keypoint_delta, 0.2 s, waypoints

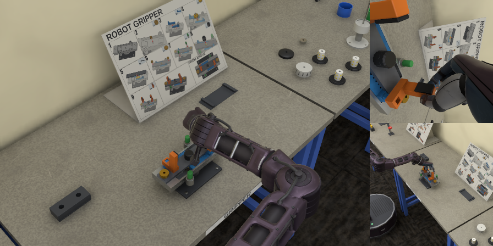R 54 913 912, 45 75 49, -72 -2 70, 7, tips 12 27 105, 13 54 105, 6 38 52, -8 35 47, -18 35 43. Base. Camera 1046, 0 70 72, 100 0 0

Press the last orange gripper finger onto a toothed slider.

R500503500495499505505499495t501513496i502487496m500500500r500499501l500500500 B500500500
